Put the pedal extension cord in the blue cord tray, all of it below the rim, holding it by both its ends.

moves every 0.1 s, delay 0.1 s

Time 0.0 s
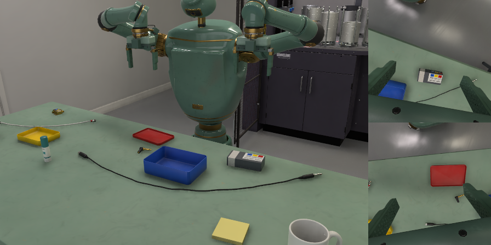C521 R452573604500600500589500454110e408528661 L556571558499600501589501454110e617540589

hold
R500501500 L500501500
R500506500e499505499 L500506500e500504500
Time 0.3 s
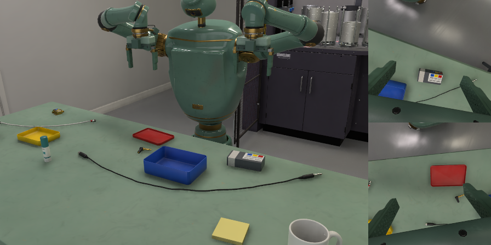C521 R452573604500600500589500454110e408528661 L556572558500600501589501454110e617540588

R500513500e498511498 L500512500e500510499
R499518499e496516496 L500518499e501516499
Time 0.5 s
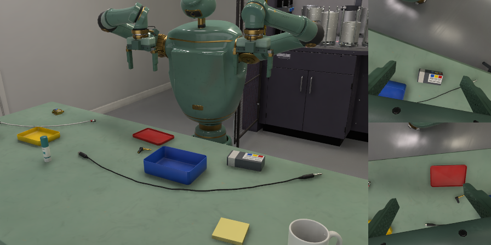C521 R452576604500600500589500454110e408531661 L556574558500600501589501454110e617543588

R499522499e495520495 L500522499e501517498
R500526500501500500500e494523494 L500526500501500500500e502517499
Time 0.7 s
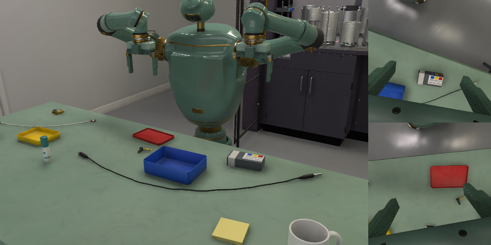C521 R451581603500600500589500454110e406535660 L556579557500600501589501454110e617546588

R500525501e494523494 L500525500e501516499
R500522500e494522495 L500522500e501515500
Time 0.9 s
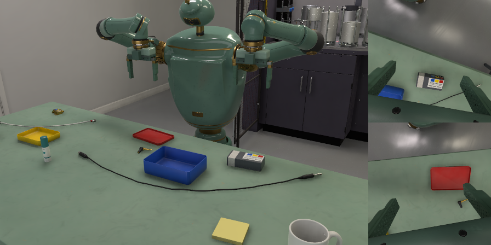C521 R451586603500600500589500454110e406538659 L556584557500600502589501454110e618548588

R500520500e494521495 L500520500e501515500
R500520501e494521495 L500520501e501515500
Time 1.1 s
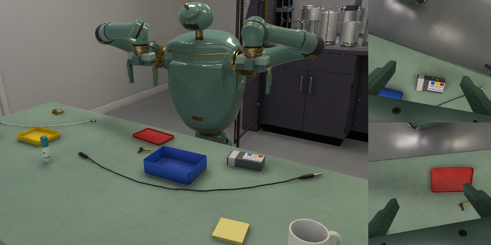C521 R451591603500600501589500454110e404545657 L556590557500600502589501454110e618553588

R500519501e494521495 L500519501500500499500e500515500
R500522500e494523494 L500522499e500518498
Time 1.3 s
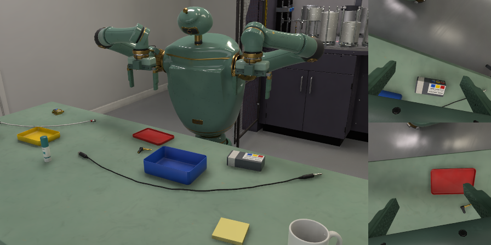C521 R451595603500600500589500454110e403547657 L556593557500600502589501454110e618555588

R500522500e494523494 L498527497501500499500e498521495
R500521500e493523494 L497529494502500499500e496524491
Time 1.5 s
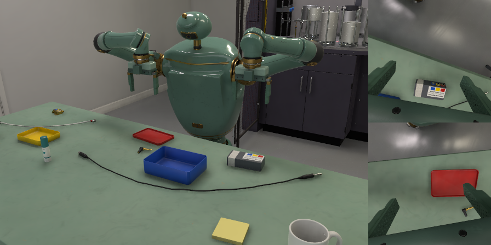C521 R451601603500600501589500454110e401554655 L555600557501600502589500454110e618561587

R500520501e494523494 L497529493503500499500e495524489
R501520501e494522494 L497529494503500499500e495523489
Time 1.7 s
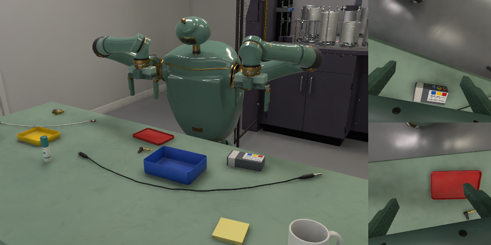C521 R451605603500600500589500454110e400559653 L555607555501600504589501454110e617567584

R501519501e494520494 L497528494503500499500e495522489
R500516501e495518495 L497525494502500499500e495519490
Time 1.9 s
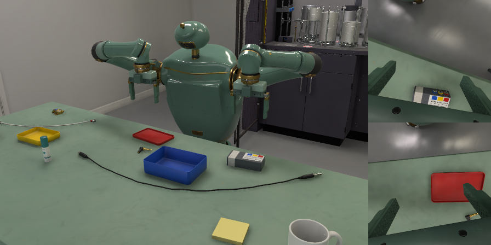C521 R451610603500600500589500454110e398564652 L554613554502600507589501454110e616572582

R500514501e495516495 L497521495502500499500e495518491
R500514501e496516495 L497521496502500498500e495518491
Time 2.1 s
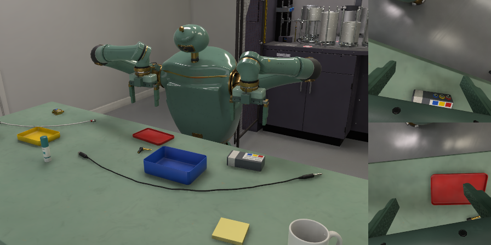C521 R451612603500600500589500454110e398566651 L553617553503600507589501454110e615573581

R500516501e495518495 L497525495503500498500e494520490
R501517501e495520494 L497527494503500499500e495523490
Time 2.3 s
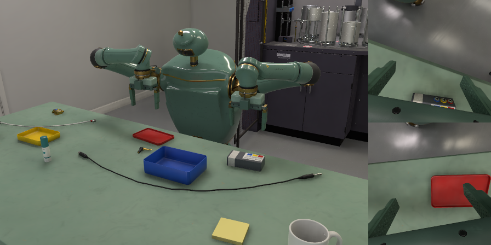C521 R451616603500600500589500454110e396571650 L553623551505599510589500454110e613580578

R501513502499500500500e495519494 L498522495502500499500e496523491
R501507502e497513496 L499514497501500499500e497514494
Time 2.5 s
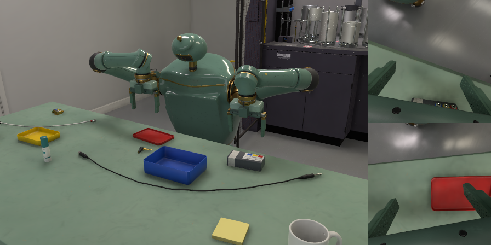C521 R452620603500600500589500454110e395575648 L552629550506599512589501454110e612585576

R501502502 Le499505498
hold
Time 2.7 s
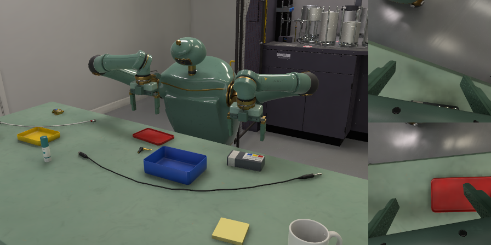C521 R452620604500600499589500454110e395577648 L552630549506599512589500454110e612586575

hold
hold
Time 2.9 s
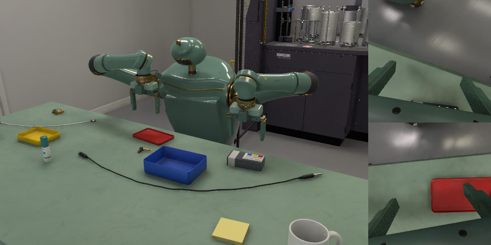C521 R452620604500600499589500454110e395577648 L552630550506599512589500454110e612586576

hold
R492500491500508500497 L506499492501504500497
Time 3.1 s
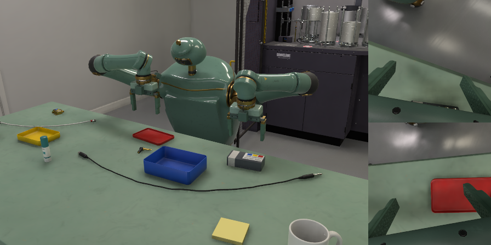C521 R452620604500600499589500454110e395577648 L552630550506599512589500454110e612586576

R482500480500517500500 L513497482501509499491
R474500469500525500494 L518496473501512499500e497498498
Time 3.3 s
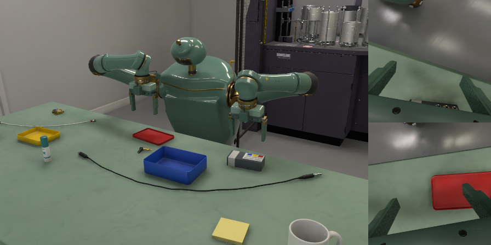C521 R449620601500600500585500447107e395577648 L554630547506599513587501451101e612586575

R469500463500531500488 L521495468500515499494
R467500460500533501500 L524494465500517499500
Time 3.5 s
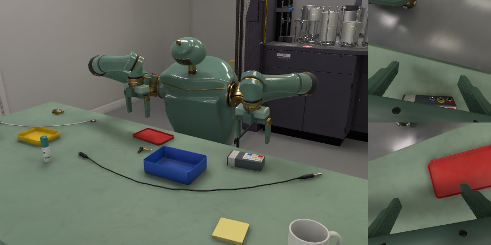C521 R441620592501600500568500426095e395578647 L559628539508599512580501440095e611586575

R465500458500534501495 L525494464500517498495
R465500458499535501500 L525494463500517498500
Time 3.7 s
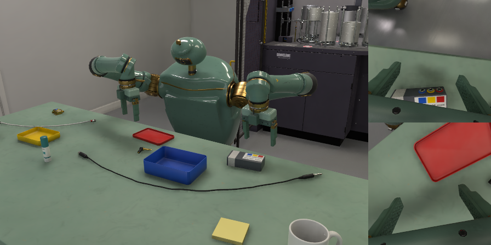C521 R434620583500600501547501412090e397578644 L564627531511599512572501430090e609586573

R465500458499535501494 L524494463500517498494
R465500458498534501500 L524494464500517498500
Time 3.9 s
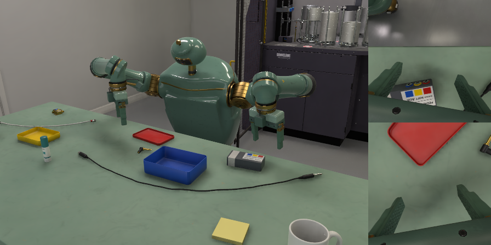C521 R426620574500600501522501403084e400578640 L569626523513599511562500422084e607586571

R465500458496534501496 L524494464500517498496
R466500459492533501500 L523493464500517498500
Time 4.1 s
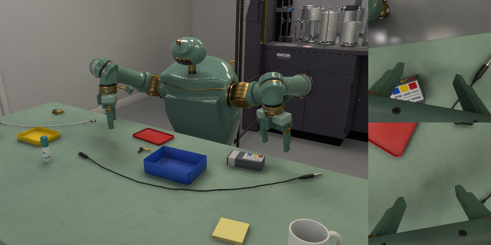C521 R418621565500600499497499400080e403580635 L574625515515598510552500415080e604587568

R467500461488532502500 L522494466500516499500
R468500462484531503500 L521495467500515499500
